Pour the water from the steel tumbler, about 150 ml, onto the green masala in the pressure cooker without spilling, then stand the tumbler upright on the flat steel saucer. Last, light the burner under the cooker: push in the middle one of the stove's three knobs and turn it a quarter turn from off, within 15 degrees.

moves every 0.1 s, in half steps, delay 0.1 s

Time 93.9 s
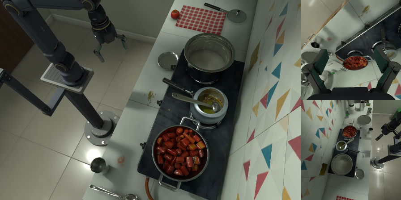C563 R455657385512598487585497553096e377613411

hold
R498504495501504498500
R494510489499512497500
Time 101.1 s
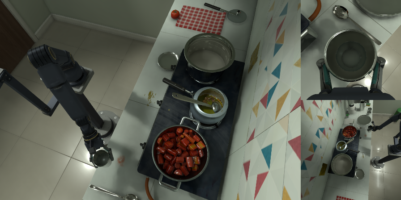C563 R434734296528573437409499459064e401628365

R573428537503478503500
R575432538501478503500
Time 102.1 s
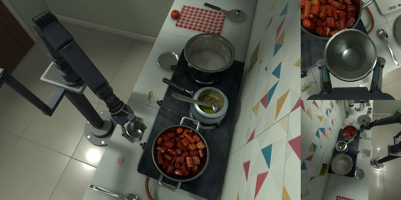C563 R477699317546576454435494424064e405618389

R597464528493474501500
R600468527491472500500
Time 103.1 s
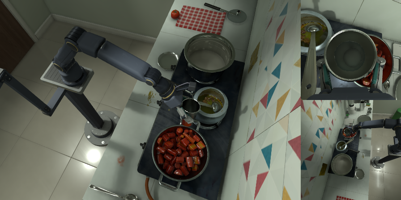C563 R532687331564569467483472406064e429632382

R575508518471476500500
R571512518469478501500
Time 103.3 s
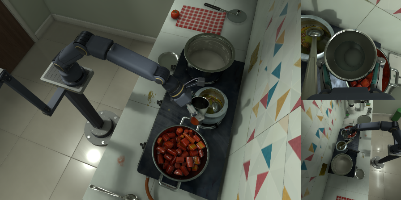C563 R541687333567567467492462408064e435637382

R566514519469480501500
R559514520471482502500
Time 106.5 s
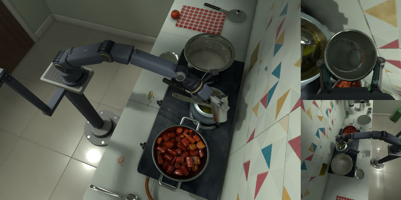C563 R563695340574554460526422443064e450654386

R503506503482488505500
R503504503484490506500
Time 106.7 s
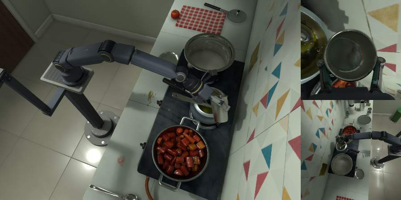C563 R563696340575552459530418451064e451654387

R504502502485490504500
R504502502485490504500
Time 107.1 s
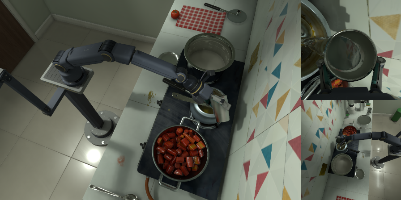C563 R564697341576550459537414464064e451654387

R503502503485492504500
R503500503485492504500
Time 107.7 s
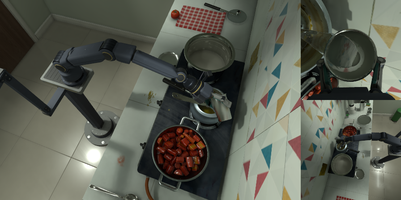C563 R565697342578547458545412484064e451655389

R503500503485492504500
R502500505485492504500
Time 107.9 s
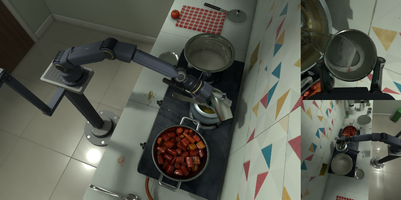C563 R565697342578545457546412491064e452655390

R502498505482492505500
R503496503480492506500
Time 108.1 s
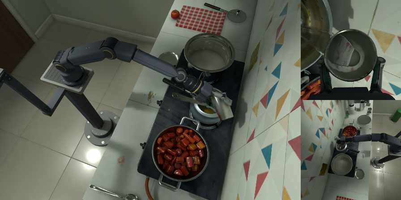C563 R566697343579544457548412498064e452655391

R504498506480490506500
R505498509478490505500
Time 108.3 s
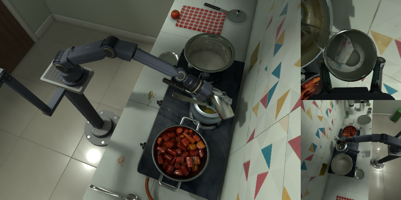C563 R566697343579542456550413507064e452655393

R503496508475490506500
R503496508474488508500
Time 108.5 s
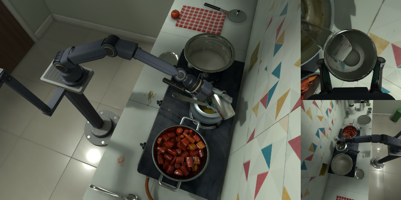C563 R566697344580540456551415516064e453655395

R503496508473488507500
R503496508473490507500
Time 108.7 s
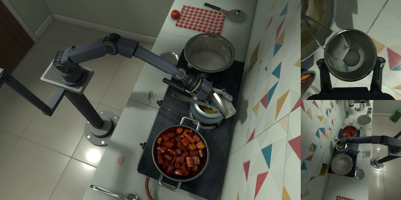C563 R567696345581538456552419527064e454655397

R504496511473490507500
R503496508474492508500
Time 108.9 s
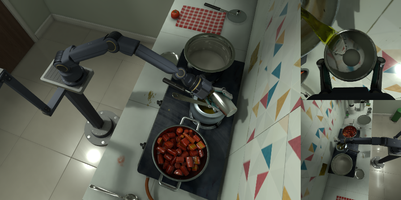C563 R567696346582536455553424537064e454656401

R503496508477492507500
R501496507477492507500
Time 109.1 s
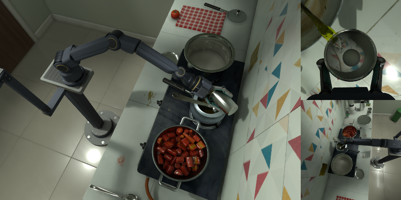C563 R567696347583534455554430546064e455657404

R502498510477492507500
R501498507480494504500
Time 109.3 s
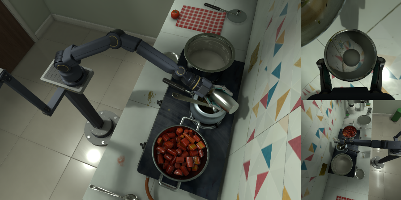C563 R567695348583532455554436554064e456658407

R502496505486496502500
R501498503492498503500
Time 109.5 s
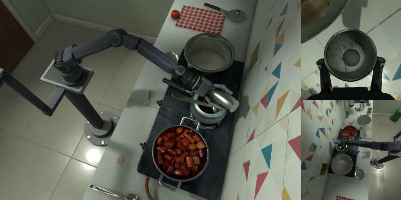C563 R568695349584530455554441561064e457660411

hold
hold
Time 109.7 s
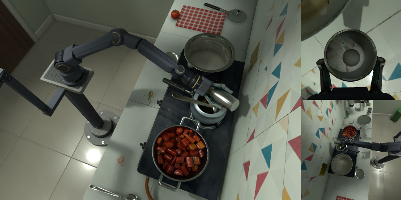C563 R568695349584529454554444563064e457661412

R500500500
hold
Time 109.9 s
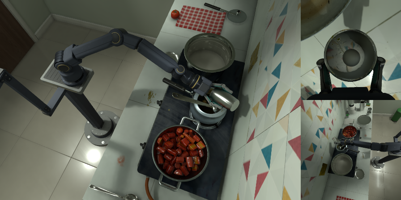C563 R568695349584529454554444563064e457661412

hold
hold
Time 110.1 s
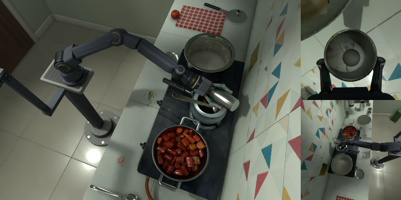C563 R568695349584529454554444563064e457661412

hold
hold
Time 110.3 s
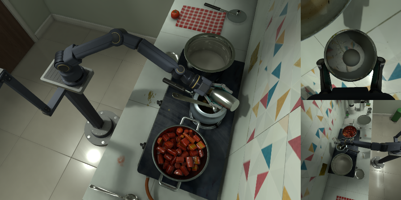C563 R568695349584529454554444563064e457661412

hold
hold
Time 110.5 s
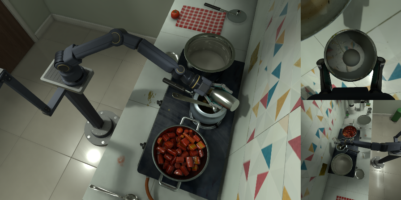C563 R568695349584529454554444563064e457661412

hold
hold
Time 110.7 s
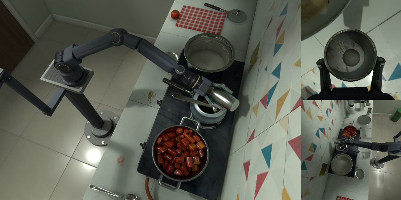C563 R568695349584530454554444563064e457661412

R499500497508502497500
R498502495516504494500
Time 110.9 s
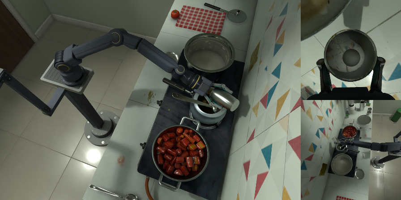C563 R568695349584530454554444563064e457661412

R494500493528508491500
R492500494541512488500
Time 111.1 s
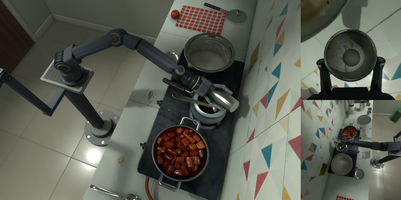C563 R567695348584530455554439559064e457660410

R487492501549514485500
R481488509554514482500
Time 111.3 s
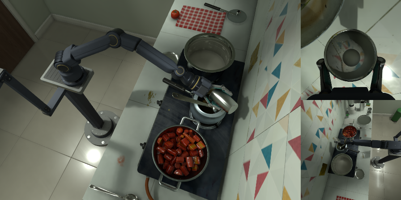C563 R567695348583533456553429546064e455656406

R470478522555512481500
R462470536553508480500
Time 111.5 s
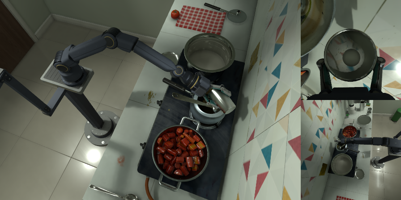C563 R565694348583537458550418527064e452651402

R452460558551504479500
R442454575548500480500
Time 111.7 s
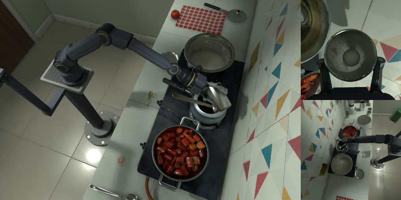C563 R560690352585538463544410508064e447645402

R436458590544496485500
R431468596542496490500
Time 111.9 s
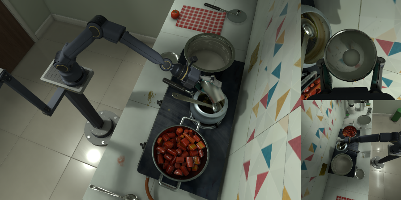C563 R554685360588538470536407490064e440636405

R425484600541498496500
R424502602541498501500
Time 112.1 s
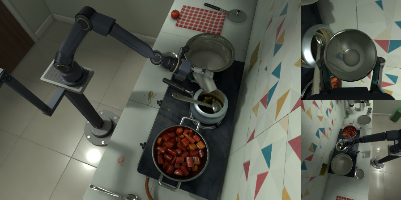C563 R546681370590538477533409476064e431628407

R426524601541500505500
R430540598542502510500
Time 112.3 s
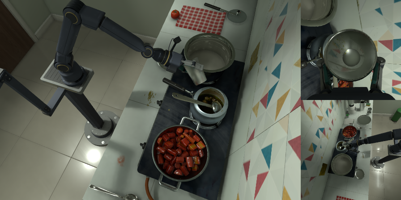C563 R537681381590541484533414461064e423623409

R436552599542504514500
R443562597544506515500
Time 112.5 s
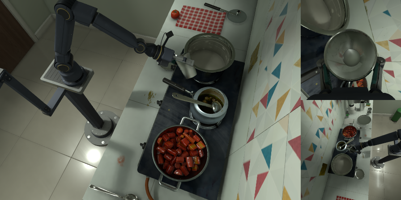C563 R529685392588546490535422448064e417620411

R450570598544506515500
R458574599541506516500
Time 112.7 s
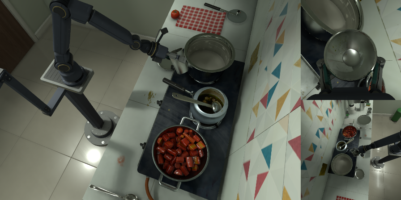C563 R523691402585552496538434435064e414618412

R467576599541508516500
R476578599541510516500
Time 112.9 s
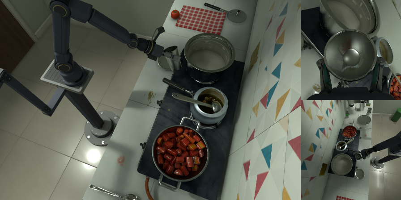C563 R518699413582557503539447425064e414619414

R486580599537510516500
R495580599535512516500
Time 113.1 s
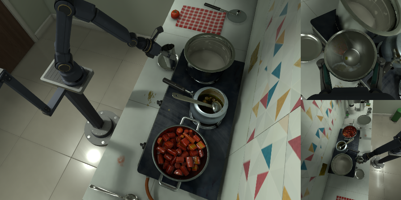C563 R515708424578561509539462416064e417620416

R505580596531514514500
R511582593527514514500
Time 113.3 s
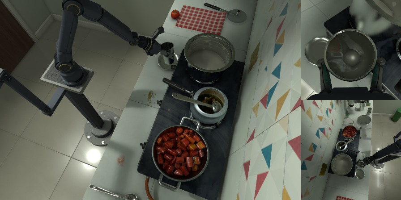C563 R514717435575565513536476410064e423624420

R516584586520514513500
R519586579517514510500
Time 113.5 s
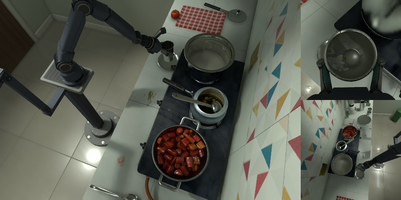C563 R515726445572567516532488406064e429629426

R519580561512512508500
R512568541508508506500
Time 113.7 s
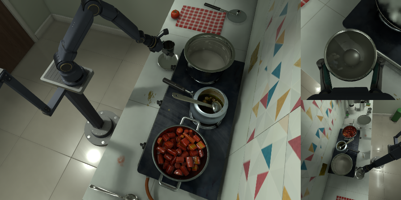C563 R517736454570569516527496404064e435636433

R508550521
R504530506
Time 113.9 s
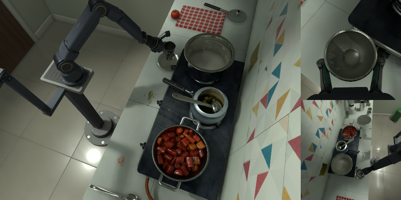C563 R519744459569571516523500403064e439642438

R500514500
hold
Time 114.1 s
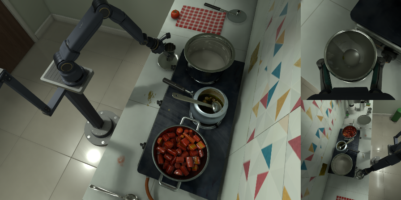C563 R519748460569571516523500403064e441645439

hold
hold
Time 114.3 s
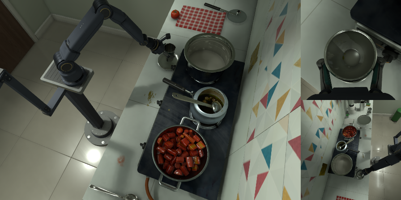C563 R519748460569571517523500403064e441645439

hold
R502506501
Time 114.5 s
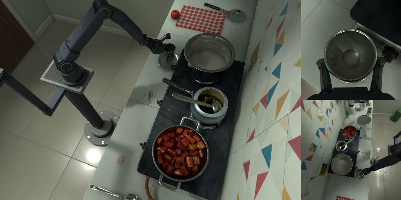C563 R519748460569571516523500403064e441645438

R502516501
R500524500
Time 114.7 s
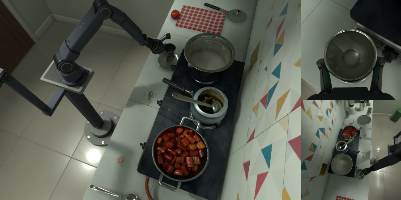C563 R519749460569571516523500403064e441646439

R498526499
R500520500
